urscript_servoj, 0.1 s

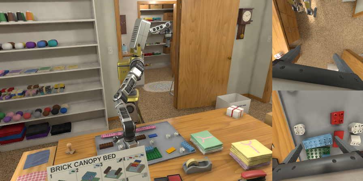R joints -41 43 67 54 -125 81 82, -15 -712 35, 0 0 -100, -42 91 0, 110. L joints -14 138 35 80 136 -106 19, 385 337 568, 0 0 -100, 0 100 0, 110. Torso joints 468. Base. Camera 48 -1600 795, -1 94 -35, 100 -1 -4
servoj([-0.7202, 0.7422, 1.1651, 0.9382, -2.1833, 1.4101, 1.4241]) # right
rq_move(1) # right
servoj([-0.2506, 2.4159, 0.6069, 1.3994, 2.3681, -1.8581, 0.3274]) # left
rq_move(0) # left
set_torso([0.468])
set_base([0.000, 0.000, 0.0000])

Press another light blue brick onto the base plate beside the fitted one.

servoj([-0.7078, 0.7437, 1.1515, 0.9179, -2.1858, 1.3929, 1.4160]) # right
set_base([0.000, 0.000, 0.0002])
